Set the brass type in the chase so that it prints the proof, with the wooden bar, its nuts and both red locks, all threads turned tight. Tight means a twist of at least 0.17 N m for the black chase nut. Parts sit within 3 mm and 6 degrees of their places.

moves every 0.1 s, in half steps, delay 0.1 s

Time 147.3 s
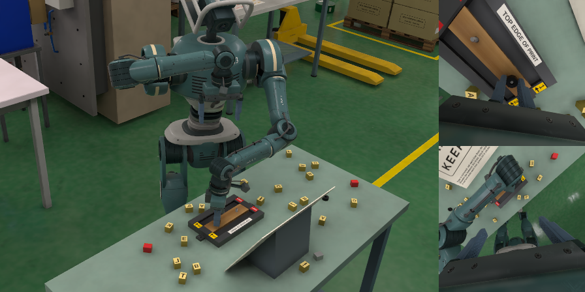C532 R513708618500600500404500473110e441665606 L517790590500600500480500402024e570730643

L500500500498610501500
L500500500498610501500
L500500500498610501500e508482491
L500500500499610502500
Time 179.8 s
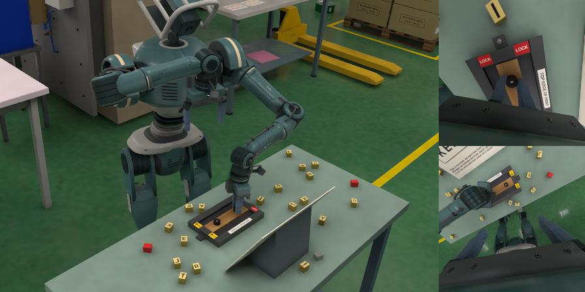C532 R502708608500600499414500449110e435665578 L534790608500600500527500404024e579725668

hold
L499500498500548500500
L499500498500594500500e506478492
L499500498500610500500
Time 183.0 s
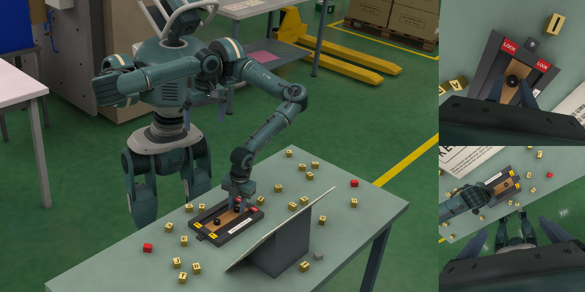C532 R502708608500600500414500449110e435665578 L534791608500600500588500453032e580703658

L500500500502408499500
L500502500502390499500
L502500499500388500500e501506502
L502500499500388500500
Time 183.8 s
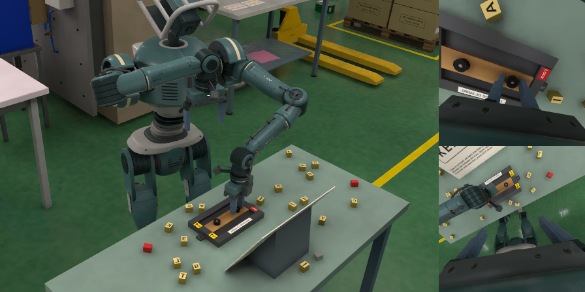C532 R501708608500600500414500449110e435665578 L534791608500600500550500586032e581707660

L500500500502388499500
L500500500502388499500e502510506
L500500500500388500500
L500500500500388500500
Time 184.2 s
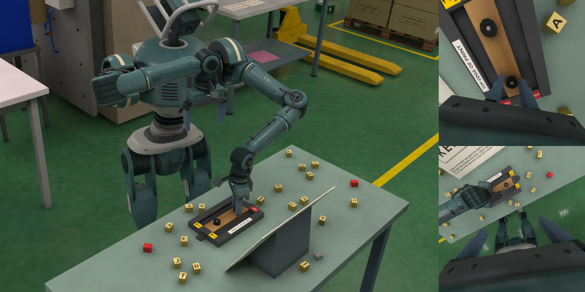C532 R501708608500600500414500449110e435665578 L534791608500600500468500595032e581710661

L500500500502386499500e500514506
L500500500502388499500
L500500500500388500500
L500502500500388500500e503514510
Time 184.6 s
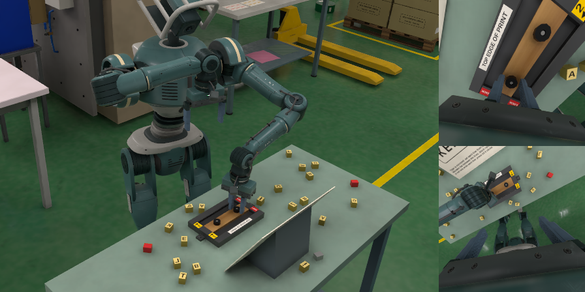C532 R501708608500600500414500449110e435664578 L534791608500600500407500538032e581713663

L500500500500388500500
L500500500501388502500
L500500500501388502500e500514508
L500500500502386499500
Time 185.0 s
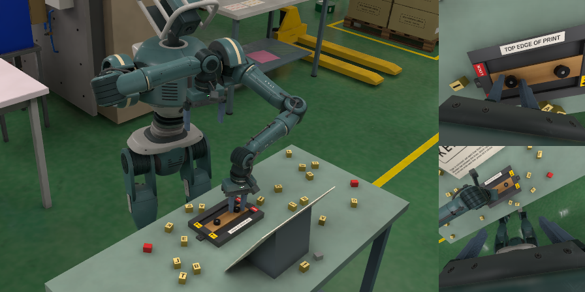C532 R501708608500600500414500449110e435665578 L534791608500600500411500455032e581718665

L500500500502396499483
L500500500500436500500
L500500500500478500500
L499500498500496500500
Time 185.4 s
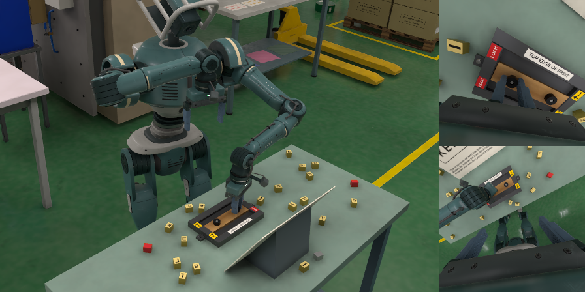C532 R502708608500600500414500449110e435665578 L534791608500600500453500412023e580721666

hold
hold
L499500498500548500490
L499500498498596501500
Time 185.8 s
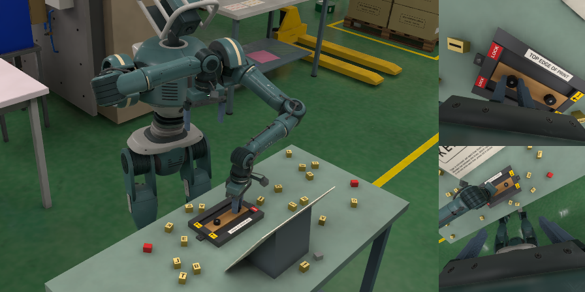C532 R502708608500600499414500449110e435665578 L534791608500600500449500414022e580721666

L499500498498612501500e503476491
L499500498498614501500
L499500498498614501500
L498500499498612501500e502480493
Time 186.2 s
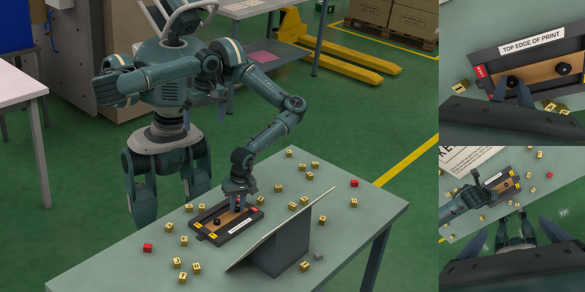C532 R501708608500600499414500449110e435665578 L534791608500600501402501481022e581717664

L498500499498612501500
L498500499499612502500
L498500499499614502500
L498500499499614502500e502480493
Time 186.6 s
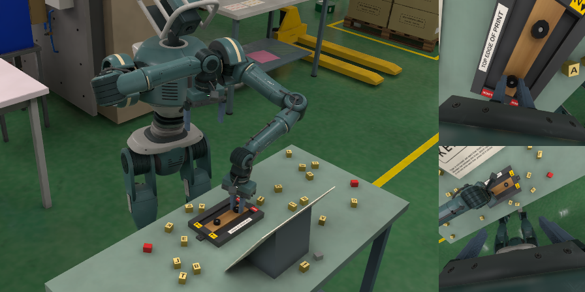C532 R502708608500600499414499449110e435664578 L534791608501600501421500562022e581713662

L498500499499612502500
L498500499499608502500
L498500499499594502500
L498500499499578502500e501486498
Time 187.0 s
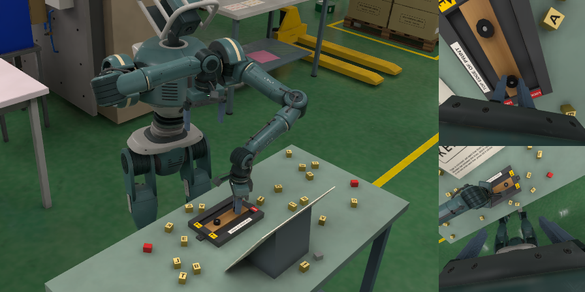C532 R502708608500600500414500449110e435665578 L534791608501600500492500600022e581710661

L498500499499570502500
L498500499499570502500
L498500499499570502500
L498500499498564501500
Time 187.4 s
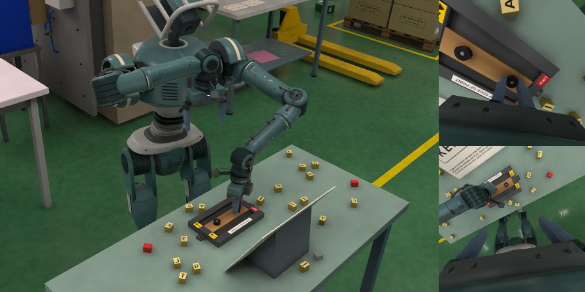C532 R502708608500600499414499449110e435665578 L534791608500600500545499589022e581708660

L498500499498538501500
L498500499499512502500
hold
L498500499498500501500
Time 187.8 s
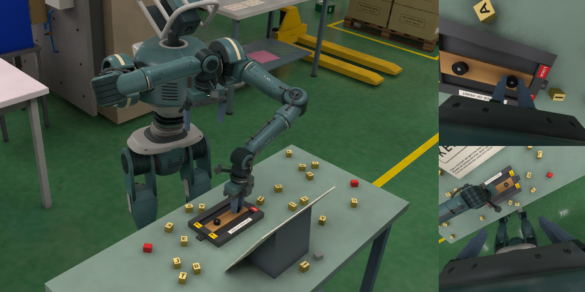C532 R502708608500600499414500449110e435665578 L534791608500600501565499576022e581707660

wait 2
L498500499498518501500
L498500499498538501500e499492496
L498500499499544502500
L498500499499542502500
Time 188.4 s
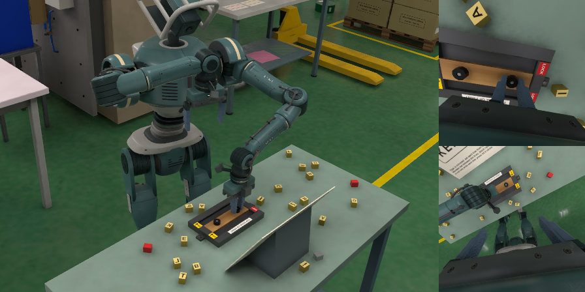C532 R502708608500600499414499449110e435665578 L534791608501600500575499566022e580706659

L498500499498526501500
hold
hold
L498500499499520502500
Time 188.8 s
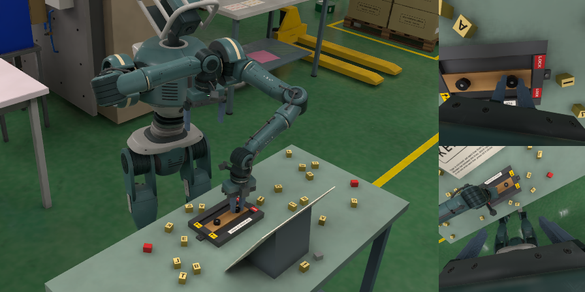C532 R502708608500600499414499449110e435665578 L534791608501600500587499549022e580706659

L498500499499538502500
L498500499499544502500
L498500499498544501500
L498500499498528501500
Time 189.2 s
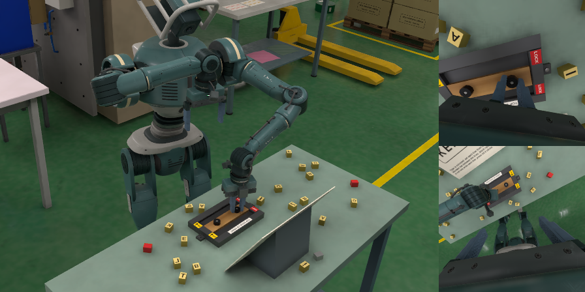C532 R502708608500600499414500449110e435665578 L534791608500600500596499529022e580705659

hold
hold
L498500501501504502511
hold
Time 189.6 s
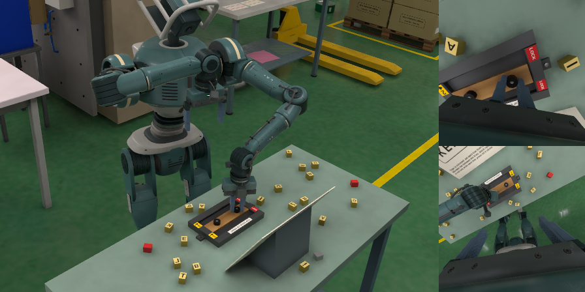C532 R502708608500600499414500449110e435665578 L534791608501600500598499518022e580705659

L498500501
hold
L501498502500500500506
L501484502e504482501
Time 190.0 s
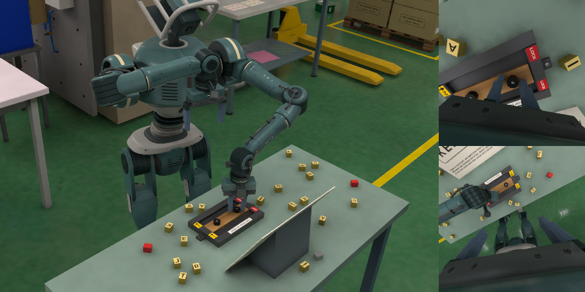C532 R501708608500600500414500449110e435665578 L534791608500600500599500517033e580705659

L504470505500498500500
L513472523500490500500
L526482546500482500500
L543492575500470500500
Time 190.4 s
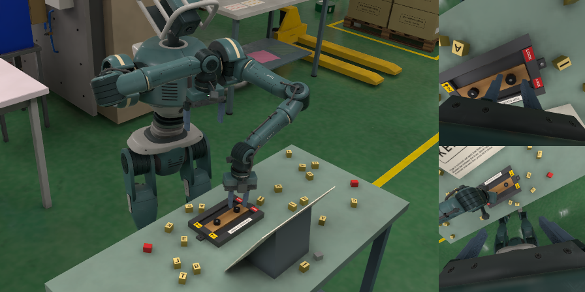C532 R501708608500600500414500449110e435665578 L535786610500600500598500520039e583701661

L555498598500460500500
L559500607502456499500
L563502611502454499500
L561502613500454500500e536492625
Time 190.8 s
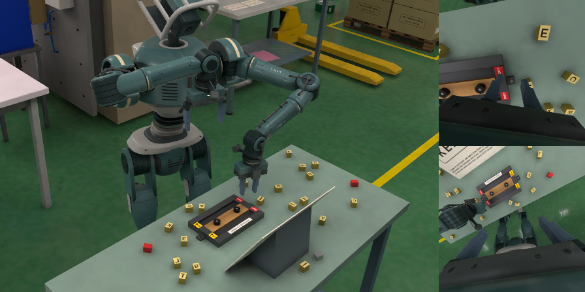C532 R502708608500600500414500449110e435665578 L546785630500600500589500546039e594700680

L561502611500454500500e525488632
L563502611502454499500
L563502611502456499500
L563502611502456499500
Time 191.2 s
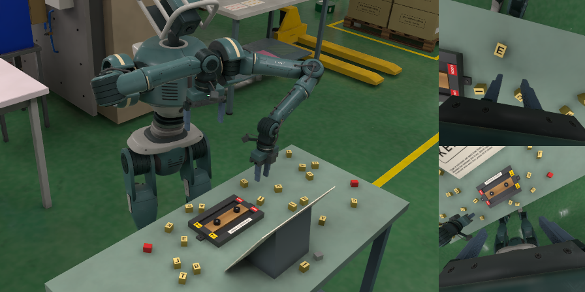C532 R502708608500600500414500449110e435665578 L560785655500600499567501574039e600698710

L563500611502454499500
L563502613500454500500
L563502613500454500500
L563502613502454499500e417490621
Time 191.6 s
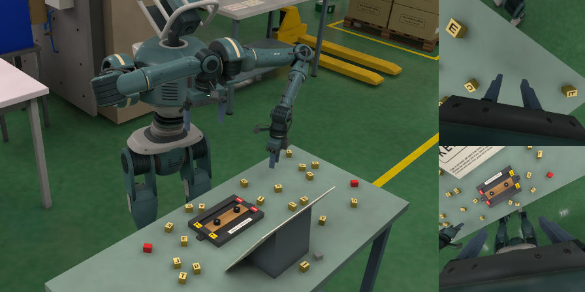C532 R502708608500600500414500449110e435665578 L574786680500600499538501593039e592695744

L562500609502456499500e416492603
L557500598500460500500e424492579
L548502584502466499500e439490554
L534500557502476499500
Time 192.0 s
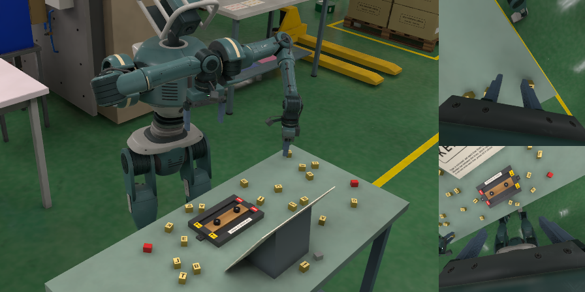C532 R501708608500600500414500449110e435665578 L587786704499600499505501600039e574693768

L519500534500486500500
L510500518500492500500
L504500507
L502500501
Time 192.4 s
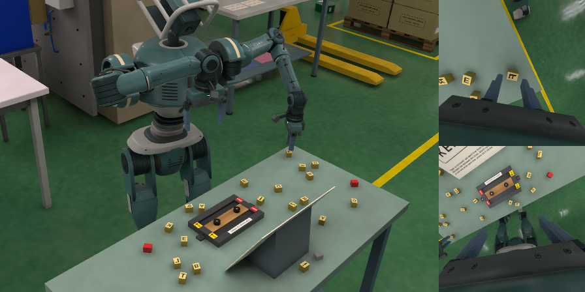C532 R501708608500600500414500449110e435665578 L592786713499600500492500600039e568692773

hold
hold
hold
L499518498
L498534499
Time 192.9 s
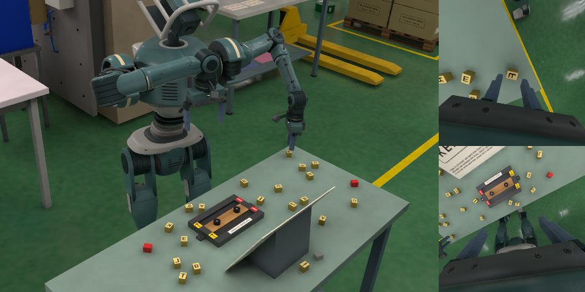C532 R501708608500600500414500449110e435665578 L592786713500600500492500600039e568692773

L498536501
L500532500500500500477
L499518498
L500506500
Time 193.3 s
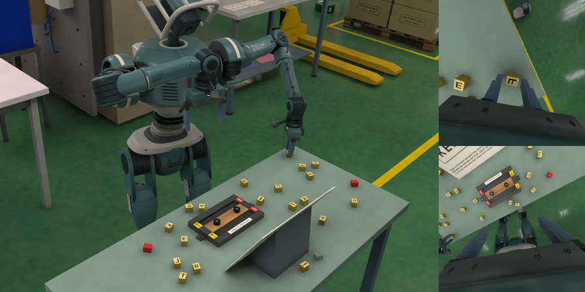C532 R502708608500600500414500449110e435665578 L592793713499600500492500600035e572692769

hold
L500498500
L500482500
L498462499
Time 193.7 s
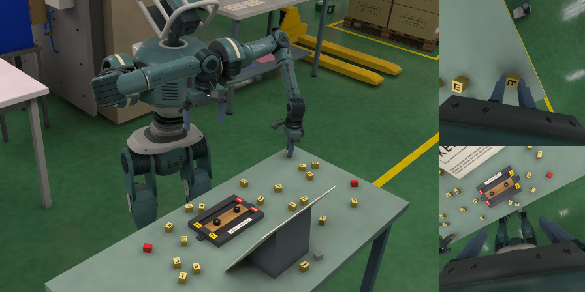C532 R501708608500600500414500449110e435665578 L592794713500600500492500600025e573692769

L493446490
L486444473500496500500
L468462443502490499500
L453486414502486499500e557516454
